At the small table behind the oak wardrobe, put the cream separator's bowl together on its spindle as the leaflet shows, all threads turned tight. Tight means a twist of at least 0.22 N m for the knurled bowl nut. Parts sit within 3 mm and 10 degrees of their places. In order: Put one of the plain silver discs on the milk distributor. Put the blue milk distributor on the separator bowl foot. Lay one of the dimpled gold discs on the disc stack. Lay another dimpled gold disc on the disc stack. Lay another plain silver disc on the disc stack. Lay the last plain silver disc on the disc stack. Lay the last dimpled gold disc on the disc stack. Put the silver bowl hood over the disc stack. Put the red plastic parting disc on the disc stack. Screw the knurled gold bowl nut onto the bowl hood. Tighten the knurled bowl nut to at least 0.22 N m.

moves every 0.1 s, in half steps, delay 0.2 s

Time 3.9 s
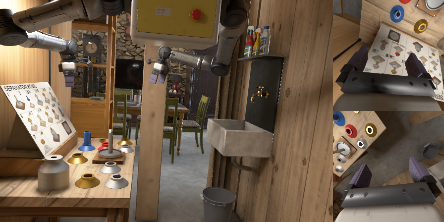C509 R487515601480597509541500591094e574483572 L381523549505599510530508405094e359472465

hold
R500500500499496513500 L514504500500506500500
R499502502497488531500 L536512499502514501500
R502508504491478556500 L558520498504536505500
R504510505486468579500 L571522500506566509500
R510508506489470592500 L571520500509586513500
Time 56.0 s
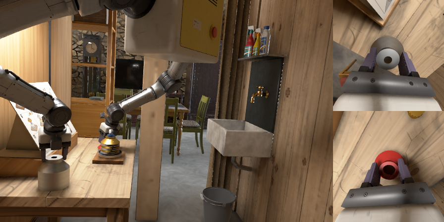C509 R426593554469593522557500582045e508507566 L407582448483594529586500551055e386493373

R512408465500472500500
R516414451500470500500
R521422440500470500500
R526438429498470499500
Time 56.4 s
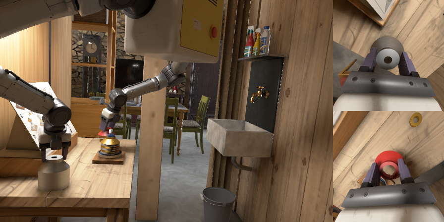C509 R428572547466593516541499591045e512498574 L407582448483594529586500551055e386493373

R529452419498470499500
R531476413500472500500
R531498413500476500500
R526526432498484499500
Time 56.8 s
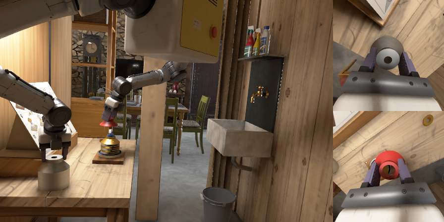C509 R433559531463593508519500598045e512495576 L407582448483594529586500551055e386493373

R516542456500492500500
R509546478
R503540492500500500500
R500528500
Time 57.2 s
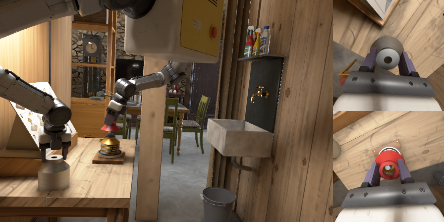C509 R438566518462593504509500600045e511501572 L407582448483594529586500551055e386493373

R499516502
hold
hold
R502500501
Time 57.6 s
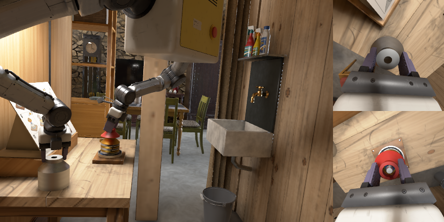C509 R438571518463593504509500600045e511503571 L407582448483594529586500551055e386493373

hold
hold
hold
R499510502
R501520503
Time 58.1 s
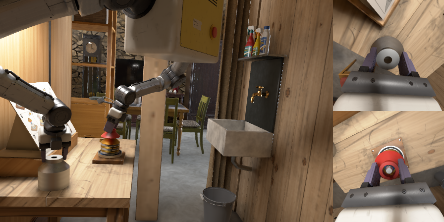C509 R438571518463593504509500600045e511503571 L407582448483594529586500551055e386493373

R502526501
R500522500500500500516
R500514500
hold
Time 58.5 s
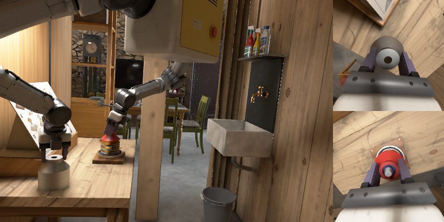C509 R438576518463593504509500600045e511505570 L407582448483594529586500551055e386493373

hold
R500500500
hold
hold
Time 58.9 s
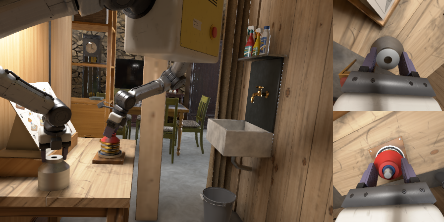C509 R439576518463593504509500600061e511505569 L407582448483594529586500551055e386493373

hold
R497480501 L501480503
R492462505 L503456507
R472456522500504500500 L509434527
R450464542500510500500 L519424549
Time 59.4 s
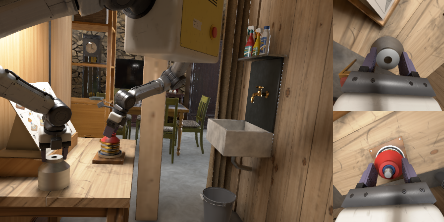C509 R438573518463593504509500600061e511503571 L407579448483594528586500552055e385491373

R436482564500516500500 L529426570
R432500578500522500491 L532434577
R437512586499526502500 L537440580
R445518591501526503500 L536444582
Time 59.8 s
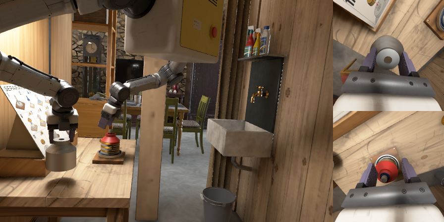C509 R427568529463593507518500598061e506499572 L412564460483594528586500551055e382489384

R454524596502526501500 L538450585
R459528599502526501500 L537454587
R468534600502526501500 L539454588
R477536601502526501500 L538456590
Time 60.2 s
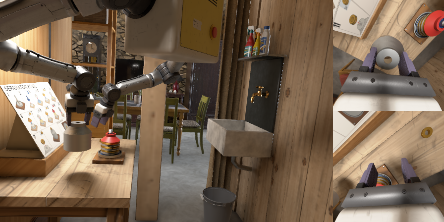C509 R416572549465593514537500593052e502499571 L420552478483594528586500552055e381489404

R486540602502526501500 L540462591
R494542600502524501500 L540466591
R503546594500518500500 L541470592
R506550584500512500500 L540476591
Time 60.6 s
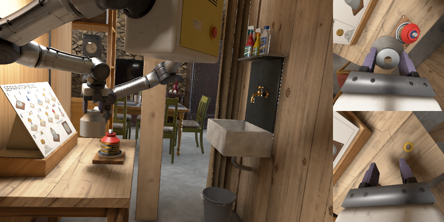C509 R411581574468592522556500583052e498500568 L430543500483594528586500552055e385488425

R507548556502506501500 L536494582
R506542525 L530510569
R504532505 L520524543
R502520501 L509532520
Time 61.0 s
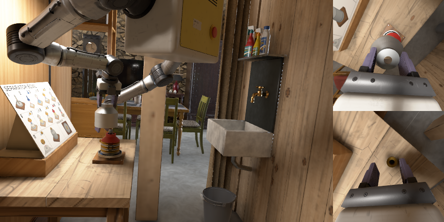C509 R412591587469592524561500579052e494504563 L438541518483594528586500552055e393488443

L502528504
L500516500
L500506500
L498502499
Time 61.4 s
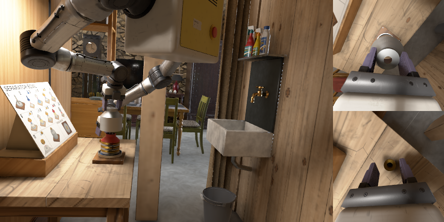C509 R412594587469592524561500579052e493505562 L439546520483594528586500551055e396491445

hold
hold
R499522502 L500516500
R499542502 L501536498
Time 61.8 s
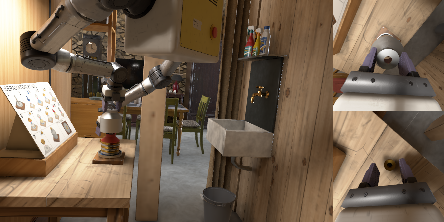C509 R412594587469592524561500579052e493505562 L439547520483594529586500551055e396491445

R499544497 L502558497
R501534498500500500460 L501572498
R501520503500500500460 L500574500
R500510500500500500460 L500566500
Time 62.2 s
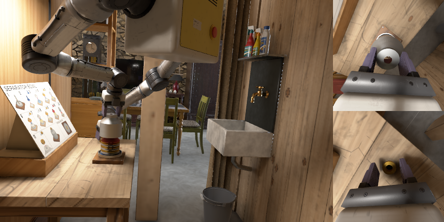C509 R412602587469592524561500579052e488510554 L439559520483594528586500552055e399497444

L500550500
R500500500500500500460 L500538500
R501500503500500500463 L499528502
L500522500500500500518
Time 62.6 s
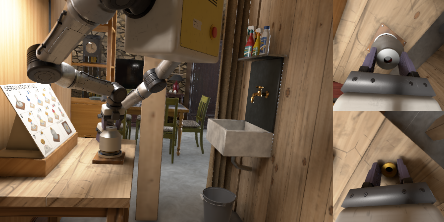C509 R412603587469592524561500579036e487510553 L439570520483594529586500551055e403503443

L500512500
L500502500
hold
hold
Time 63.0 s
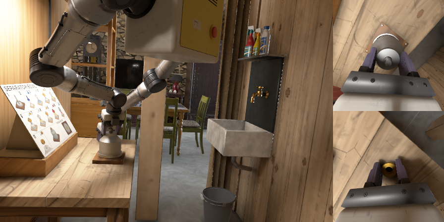C509 R412603587469592524561500579035e486510553 L439574520483594529586500551062e404504443

hold
hold
hold
R499478497 L510486485
R503454492500498500500 L517472466
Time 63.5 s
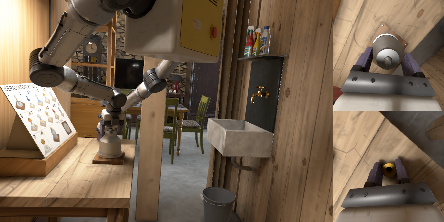C509 R412603587469592524561500579035e486510553 L439574520483594529586500551073e404504443

R510436476500490500500 L515468450
R517428454500482500500 L506472438
R524428432500472500500 L481490424
R528434421498462499500 L451510420500498500500
